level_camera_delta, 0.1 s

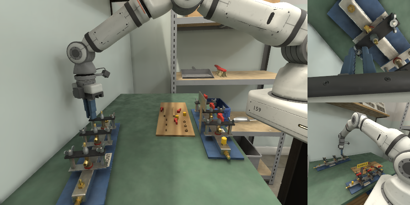R -242 226 561, -1 100 0, 85 1 -53, 12. Base. Camera 320, -1 31 95, 100 3 0

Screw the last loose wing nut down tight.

R501500499499501499510 B500500500
